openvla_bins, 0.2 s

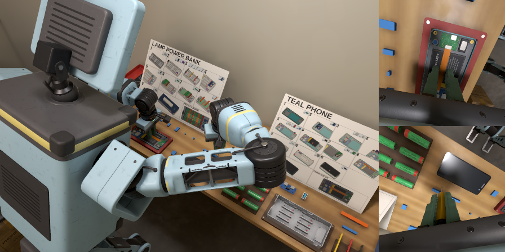R 111 84 1180, 1 66 75, -100 7 -5, 13. L -165 38 1374, 1 67 75, -58 61 -54, 14. Base. Camera 1075, -1 -67 -75

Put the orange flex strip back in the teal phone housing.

128 128 128 128 128 128 0 128 126 126 128 128 128 1 128 128 128
